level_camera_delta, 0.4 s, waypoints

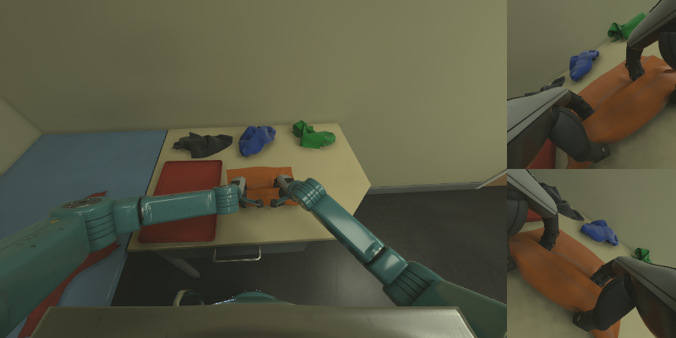R 93 613 359, -16 99 2, -8 -3 100, 52, tips 15 13 124, 21 80 125, 4 81 125. L -35 613 352, 16 99 4, 7 3 -100, 53, tips 15 -13 124, 21 -80 125, 4 -82 125. Base. Head 0 52. Camera 1429, 0 78 62, 100 0 0

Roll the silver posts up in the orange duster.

R500502499499500500483t502525495i500483497m500487498 L500502500499500499481t502478496i500515498m500513498 B500500500 E500500
